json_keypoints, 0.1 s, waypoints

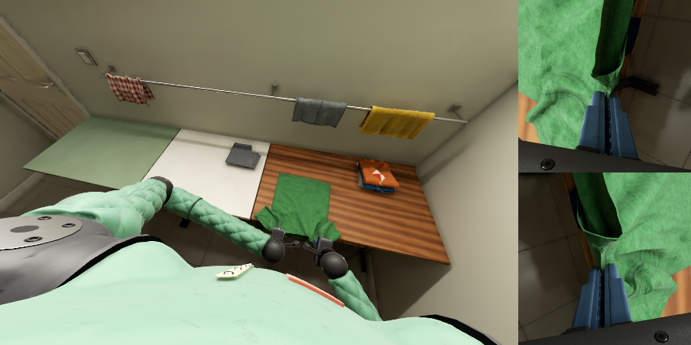R 398 -192 42, 56 11 -82, 83 1 56, 3. L 396 -18 41, 56 -10 -82, -83 -1 -56, 3. Base. Camera 127 17 897, 57 14 -81, 24 -97 0
{"right": {"points": [331.0, -204.7, 141.0, 388.8, -191.7, 36.0, 407.5, -191.6, 48.7]}, "left": {"points": [328.2, -6.7, 139.5, 386.3, -18.3, 34.5, 405.0, -18.2, 47.3]}, "base": [0.0, 0.0, 0.000]}

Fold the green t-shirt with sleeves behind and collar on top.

{"right": {"points": [319.3, -205.4, 116.0, 384.3, -192.0, 15.5, 400.8, -192.0, 28.3]}, "left": {"points": [317.3, -6.4, 115.3, 382.6, -18.4, 14.8, 399.2, -18.3, 27.7]}, "base": [-0.3, 0.1, 0.001]}
